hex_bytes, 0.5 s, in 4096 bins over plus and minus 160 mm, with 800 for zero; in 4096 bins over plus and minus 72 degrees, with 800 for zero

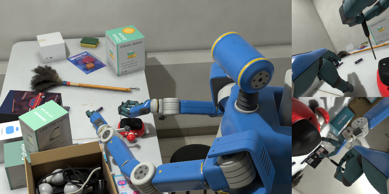R -107 1213 1547, -78 3 62, -62 -2 -78, 0, tips 18 35 107, 19 54 108, 7 44 66. L -211 1313 1537, -14 76 64, 60 58 -55, 85, tips 15 3 124, 21 -97 125, 4 -97 125. Base. Camera 1363, 0 60 80, 100 0 0

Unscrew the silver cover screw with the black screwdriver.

84C7D6792800800800FF78008008008008008008008008008008008008008008001DC800800800800800800800800800800800800
